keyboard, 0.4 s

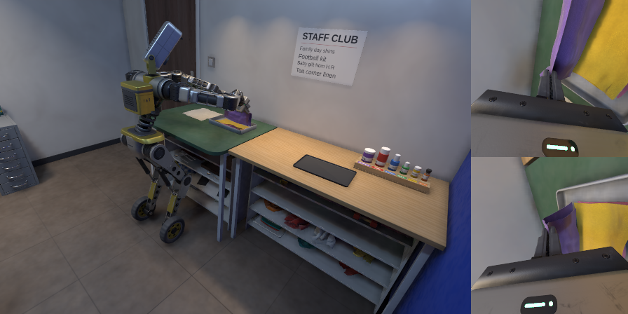R 124 522 1704, 47 70 54, -45 72 -53, 2. L -35 522 1839, 47 69 55, -45 72 -52, 2. Base. Camera 1451, 3 47 88, 100 -6 0

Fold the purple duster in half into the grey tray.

R> a15 f24 s19 x2 L> a16 f24 s18 x2
